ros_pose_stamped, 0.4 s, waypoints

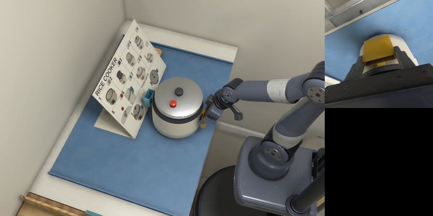R 338 -104 1003, 35 -6 -93, 17 99 0, 69. Base. Camera 330 644 2199, 13 -52 -85, -97 -25 0
pose: {position: {x: 0.3382, y: -0.1041, z: 1.0031}, orientation: {x: 0.084, y: 0.980, z: -0.014, w: 0.181}}
gripper: {position: 0.0691}
base: {forward: 0.0000, left: 0.0000, turn_left: 0.000}

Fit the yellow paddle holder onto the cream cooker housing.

pose: {position: {x: 0.3388, y: -0.1033, z: 0.9985}, orientation: {x: 0.085, y: 0.980, z: -0.013, w: 0.182}}
gripper: {position: 0.0594}
base: {forward: 0.0000, left: 0.0000, turn_left: 0.001}
